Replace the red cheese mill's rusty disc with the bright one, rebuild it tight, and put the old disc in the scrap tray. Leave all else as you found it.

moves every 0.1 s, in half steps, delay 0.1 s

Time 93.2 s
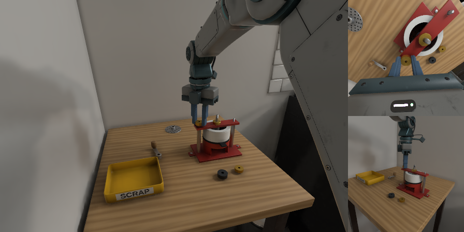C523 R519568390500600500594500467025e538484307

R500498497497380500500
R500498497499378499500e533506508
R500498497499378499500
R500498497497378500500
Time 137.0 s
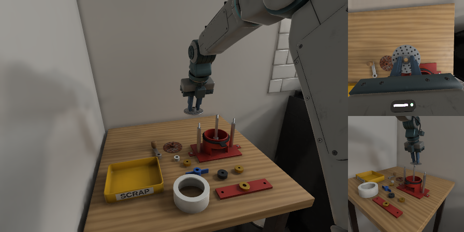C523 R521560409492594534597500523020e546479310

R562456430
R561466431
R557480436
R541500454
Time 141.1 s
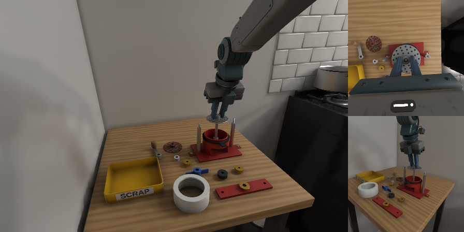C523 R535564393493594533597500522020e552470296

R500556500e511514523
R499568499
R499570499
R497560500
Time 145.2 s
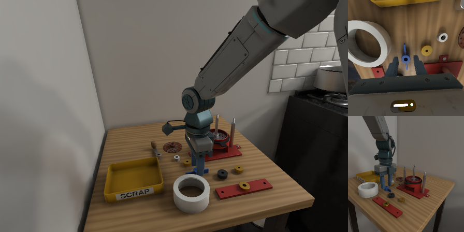C523 R515596361500600500477500597038e554479308

hold
hold
hold
R501500499500500500475
hold
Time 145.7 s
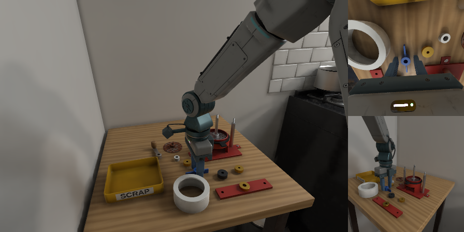C523 R515597361500600500478500597038e554479309

hold
hold
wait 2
R500484500
R502466504
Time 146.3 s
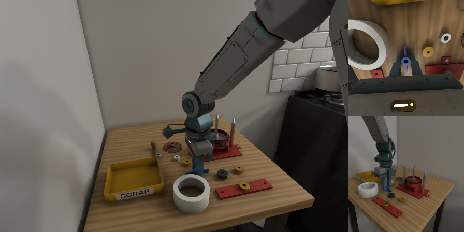C523 R515596361500600500478500597023e554479308

R511442515
R519426530
R528416544
R533414553
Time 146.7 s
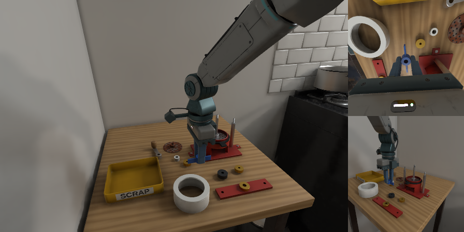C523 R518582367500600500477500597023e556475303

R539416559500498500500
R541418563
R542420564
R542424567
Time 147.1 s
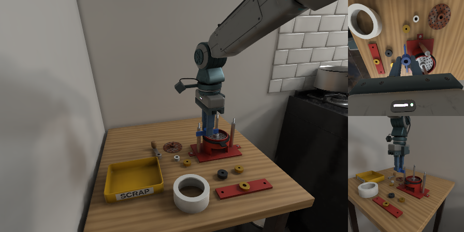C523 R526565379500600500477500597023e558476303

R544436568
R542452564
R531482549
R519506530500498500500
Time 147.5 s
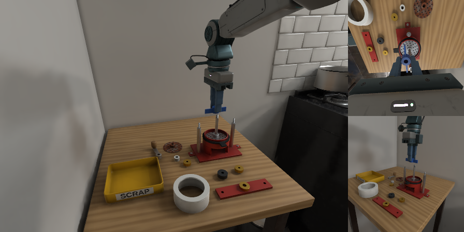C523 R534555392500600500477500597023e560481309

R508512512
hold
hold
hold
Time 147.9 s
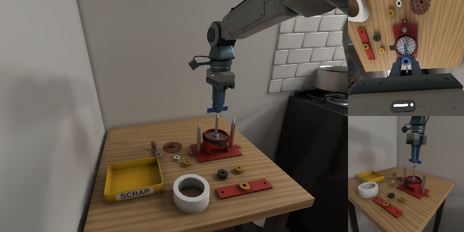C523 R535556393500600500476500597023e561482310

hold
R500508500
R500516500
R500526500
R501528499
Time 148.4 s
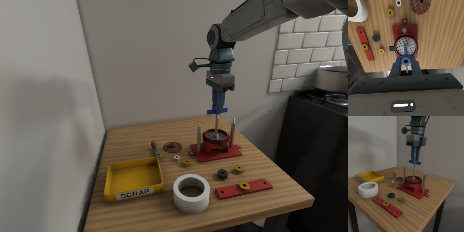C523 R535560393500600499476501597023e561483311

R501524499501500499500
R500518500
R500510500
hold
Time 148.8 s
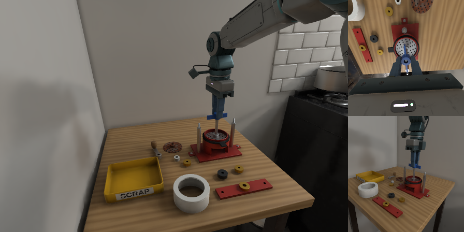C523 R535563393500600500476500597023e561483312

hold
hold
R500510500
R500524500
R500544500
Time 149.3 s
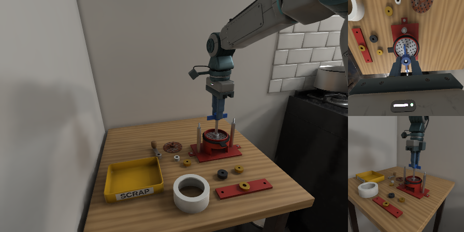C523 R535566393500600500476500597023e561484312

R500556500e512518516
R500558500
R500548500
R500534500
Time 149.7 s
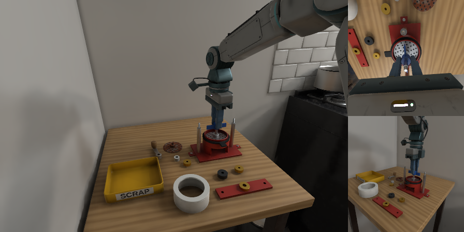C523 R535576393500600500476500597023e563487315

R500518500
R500508500
hold
hold
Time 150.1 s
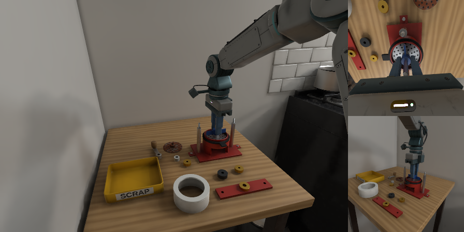C523 R535579393500600500476500597023e563488316

R500504500500500500513
hold
hold
hold
R499486499
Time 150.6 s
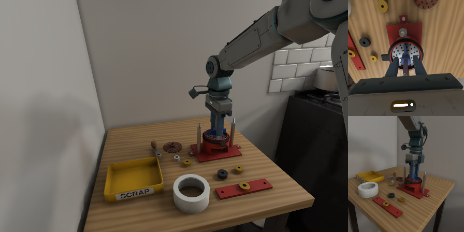C523 R535579393500600500476500597036e563488316

R499464499
R500432500
R501404501
R487404497500504500500
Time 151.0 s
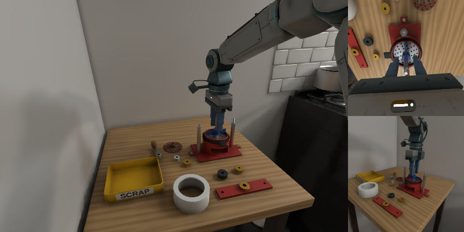C523 R535567393500600500476500597036e562484312

R461430487499510501500
R432470477500518500500
R409502470500524500500
R399528466500528500500
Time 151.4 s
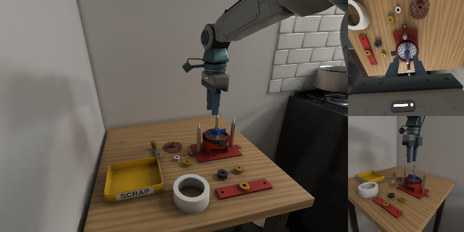C523 R526558390500600500485500599036e556480309

R400548468500528500500
R412568470500530500500
R425584473500530500500
R444596479500530500500
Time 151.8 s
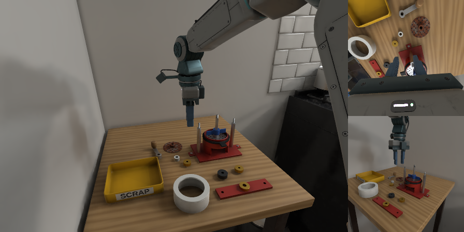C523 R507569383500600500505500600036e546481312

R458604487500528500500e477532535
R474596490500526500500
R488574495501522501500
R497544497501514501500
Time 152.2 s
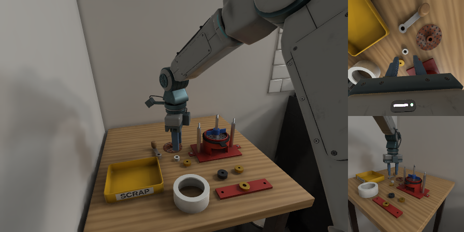C523 R499589381501600500525500597036e542487318

R500518500
hold
hold
hold
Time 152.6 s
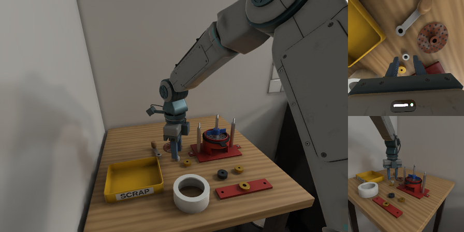C523 R499593380500600500529500596036e542488319

hold
R500512500
R501524499
R501530499
R501522499
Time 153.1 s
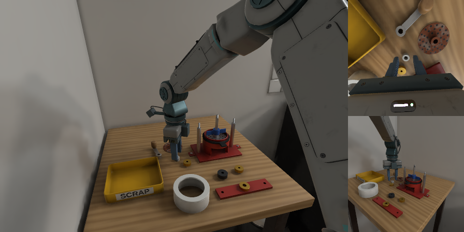C523 R499596380500600500529500596036e541489320

R500512500
hold
hold
R501500501500500500474
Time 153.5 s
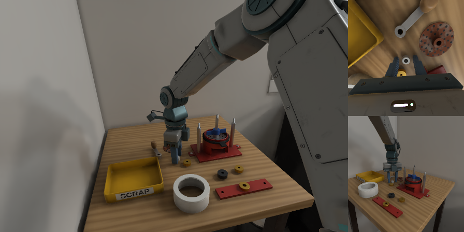C523 R499598380500600500529500596036e541490321

hold
hold
hold
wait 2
R501484499
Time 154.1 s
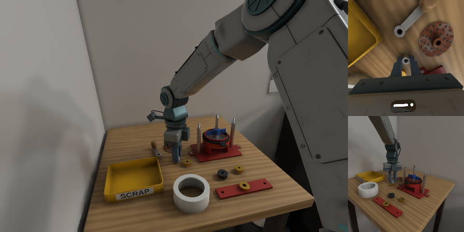C523 R499598381500600500529500596019e541490321

R501464499
R504434501500494500500
R512414505500488500500
R528400511500480500500
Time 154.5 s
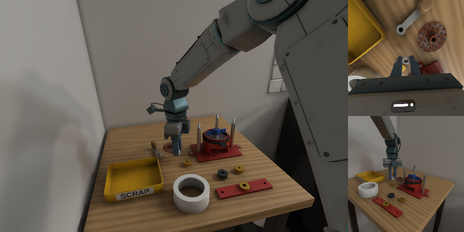C523 R501584381500600501523499597019e543485316

R543400514500474500500
R558408519497472500500
R568416523497472500500
R581426526500472500500
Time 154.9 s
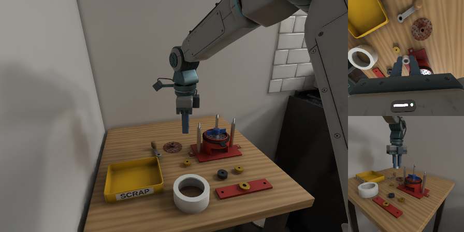C523 R511567385500600500506500600019e550480311

R588436530500470500500
R595452531500472500500
R593468531500472500500
R572490524500476500500e537514506
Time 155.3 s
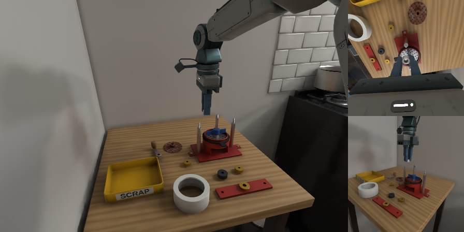C523 R529557391500600500486500599019e558480309

R545506516500482500500e528516511
R520512507
R506506502501496499500
hold
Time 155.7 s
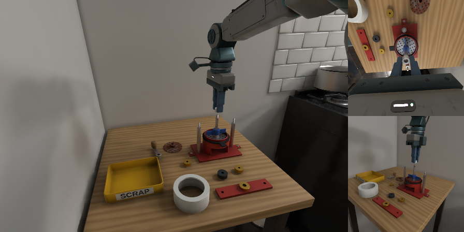C523 R536558393500600500477500597019e562482310

hold
R500506500
R499514499
R499524499
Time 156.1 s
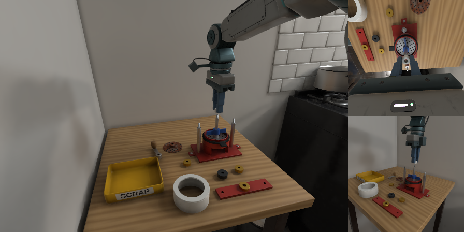C523 R535559393500600500477500597019e561483310

R500528500
R500526500
R500518500
R500510500
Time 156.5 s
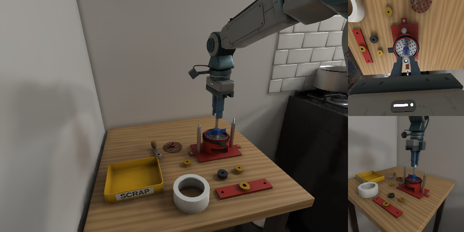C523 R535564393500600500477500597019e562484312

hold
hold
hold
R500514500
R500530500
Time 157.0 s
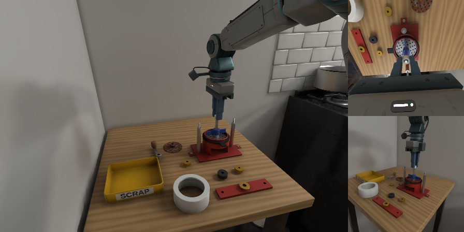C523 R535566393500600500477500597019e562484312

R500546500
R500548500
R500536500
R500522500
